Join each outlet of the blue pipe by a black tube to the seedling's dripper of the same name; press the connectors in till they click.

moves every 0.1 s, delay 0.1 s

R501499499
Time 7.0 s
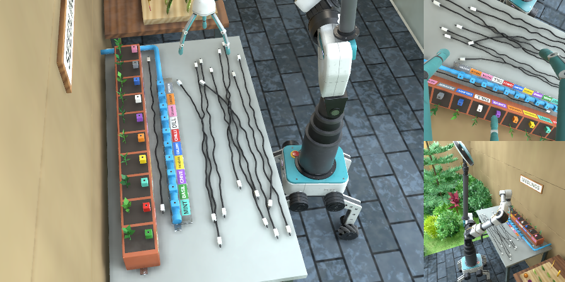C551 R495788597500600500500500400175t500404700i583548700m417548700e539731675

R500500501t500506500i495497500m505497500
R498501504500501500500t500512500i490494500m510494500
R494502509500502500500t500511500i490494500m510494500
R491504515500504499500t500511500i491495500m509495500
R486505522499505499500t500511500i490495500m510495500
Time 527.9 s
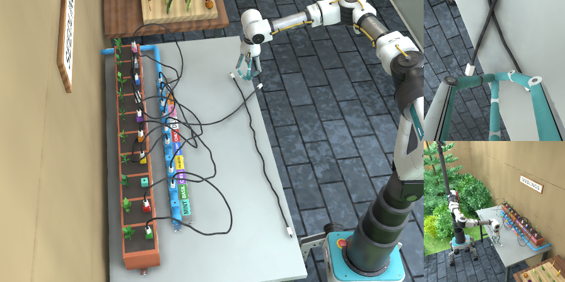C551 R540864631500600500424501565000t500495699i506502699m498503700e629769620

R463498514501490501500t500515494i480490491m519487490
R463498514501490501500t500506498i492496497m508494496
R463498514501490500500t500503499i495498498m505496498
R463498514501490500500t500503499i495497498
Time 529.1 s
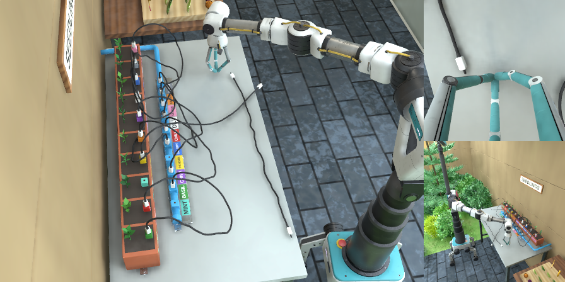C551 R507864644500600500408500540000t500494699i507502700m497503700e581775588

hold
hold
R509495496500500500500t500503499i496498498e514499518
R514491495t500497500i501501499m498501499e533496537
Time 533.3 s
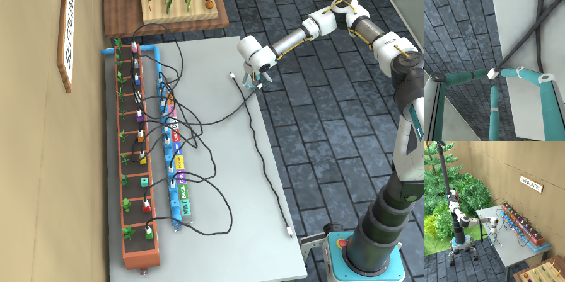C551 R551867625520593532415500552032t500478699i519510699m481511700e623771618

R505515505498500501500
R504513504i504503502
R504511503i508505504
Ri511507505
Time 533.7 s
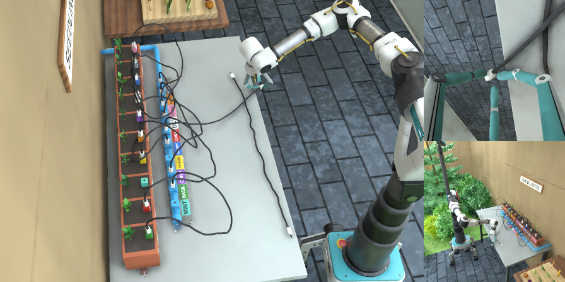C551 R552871627518594530415500552024t500478699i510505696m481511700e624772618

Ri515509506
Ri518510506
Ri520512507
Ri522513507
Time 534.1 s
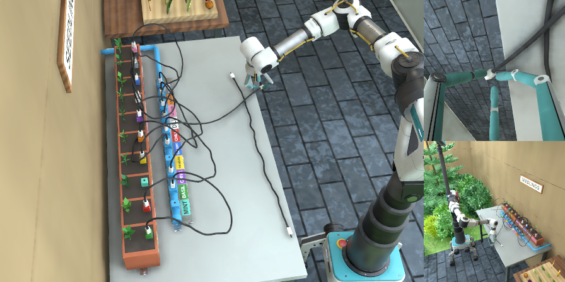C551 R552871627518594530415500552024t500478699i509505696m481511700e625772618

Ri523514507
Ri525515506
R500506499500501500500i526516506
R501506498498503500500i528517506
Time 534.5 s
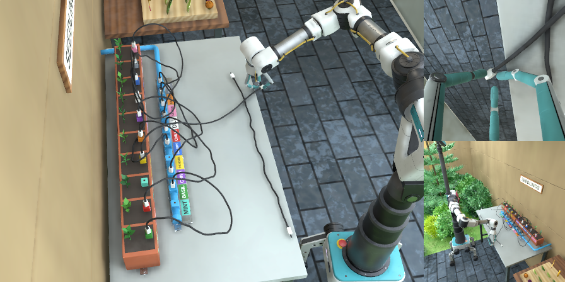C551 R553871627518594530415500552025t500478699i510506697m481511700e625772618

R502506498497505502500i530518506
R503507498495507503500i531518506
R503507497494507503500i532519506
R502507497495506502500i533518506
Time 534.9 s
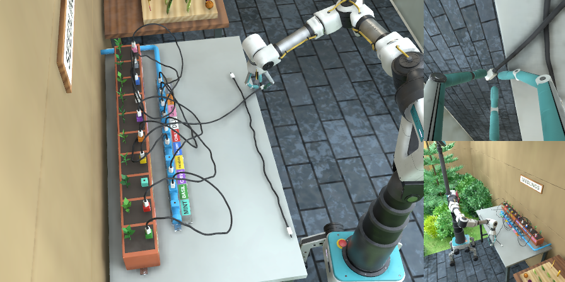C551 R553871627516595526418499557027t500478699i512508698m481511700e627771619

R500507497496504501500i533518506
Ri534517506
Ri535517506
Ri535517505
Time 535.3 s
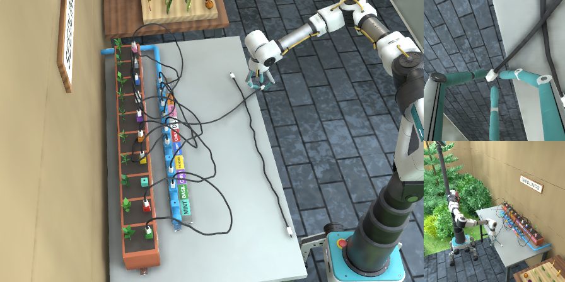C551 R554871626514597520421499561029t500478699i514510699m481511700e630770620

Ri536517505
hold
R496507495i537517504
R494507493t500499501i531514505m501499500
Rt500504501i506501503m505497500
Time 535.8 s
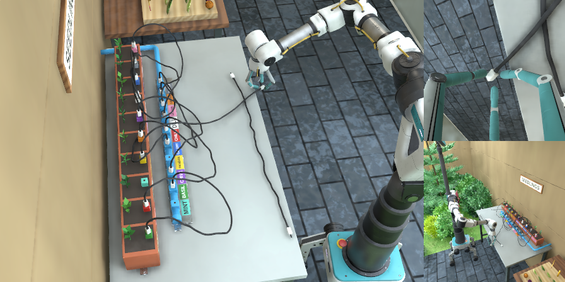C551 R555871626514597520421499562029t500478699i515511699m481511700e630770620

R494507493i500498501
Rt500506500i500497501m505497500
R499505497t500502500i506500502m505497500
Rt500501499i508501503m505497500
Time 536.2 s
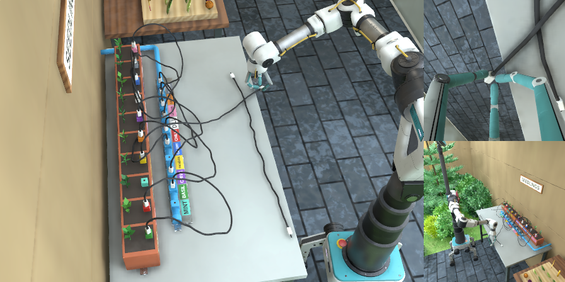C551 R553872625515597520421499561015t500481700i504506697m487508700e629770620

Rm505497500
R501503498m505497500
Rm505497500
Rt500503499i505500502m502499499
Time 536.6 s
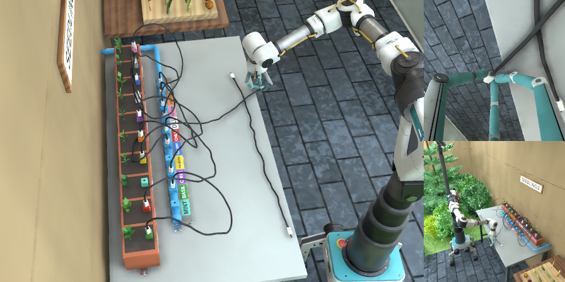C551 R553872625515597520421500561011t500480700i504506696m492505700e628771619

Rt500517494i489490495m518489491
Rt500530488i474482486m532481481
Rt500536484i467478479m540476474
hold
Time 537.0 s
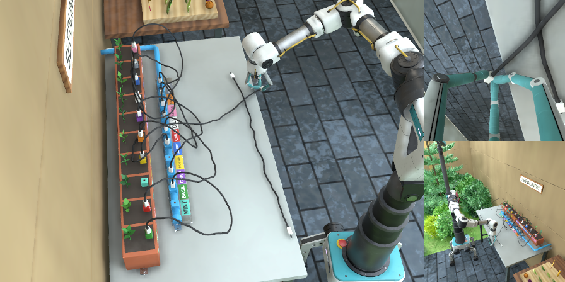C551 R553873625515597520421500561007t500482699i501504696m494504699e628771619

Ri470478481m541476474
Rt500533486
Ri470478480
R501499499
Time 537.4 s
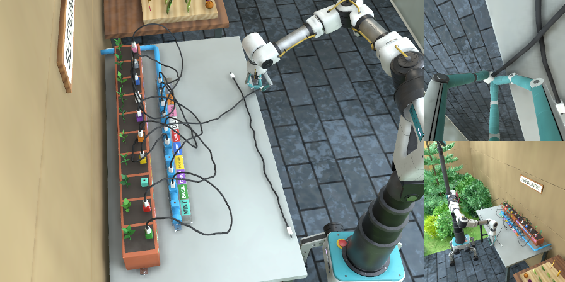C551 R553873625515597520421500561006t500483698i500504695m494503699e628771619

R501497499
R501488499
R501476499t500525491i478483488m533481481
R501465498t500523492i481484489m530483483
R501460499
